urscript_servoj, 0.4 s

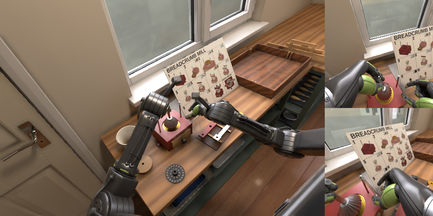R joints 28 14 -37 114 -12 -93 103, 544 -98 113, 53 40 -75, 59 -81 -1, 18, tips 15 24 124, 15 70 125, 6 43 74, -10 40 66, -21 39 60. L joints 62 23 -56 99 39 -76 76, 567 -2 185, 6 -48 -88, -99 -10 -1, 1, tips 15 -37 125, 25 -52 126, 6 -55 125, -10 -43 56, -22 -42 51. Torso joints 425. Base. Camera 109 237 682, 66 -31 -69, -54 -83 -13
servoj([0.4888, 0.2420, -0.6517, 1.9904, -0.2116, -1.6153, 1.8030]) # right
rq_move(207) # right
set_thumb([0.015, 0.024, 0.124]) # right
set_index([0.015, 0.070, 0.125]) # right
set_middle([0.006, 0.043, 0.074]) # right
set_ring([-0.010, 0.040, 0.066]) # right
set_little([-0.021, 0.039, 0.060]) # right
servoj([1.0859, 0.3952, -0.9695, 1.7304, 0.6866, -1.3336, 1.3300]) # left
rq_move(252) # left
set_thumb([0.015, -0.037, 0.125]) # left
set_index([0.025, -0.052, 0.126]) # left
set_middle([0.006, -0.055, 0.125]) # left
set_ring([-0.010, -0.043, 0.056]) # left
set_little([-0.022, -0.042, 0.051]) # left
set_torso([0.425])
set_base([0.000, 0.000, 0.0000])

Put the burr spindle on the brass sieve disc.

rq_move(208) # right
set_thumb([0.015, 0.023, 0.124]) # right
set_little([-0.021, 0.039, 0.059]) # right
servoj([1.1093, 0.3685, -0.9931, 1.7098, 0.6754, -1.3721, 1.3249]) # left
rq_move(255) # left
set_thumb([0.017, -0.049, 0.121]) # left
set_index([0.023, -0.047, 0.123]) # left
set_middle([0.006, -0.049, 0.122]) # left
set_ring([-0.011, -0.042, 0.056]) # left
set_little([-0.021, -0.042, 0.051]) # left
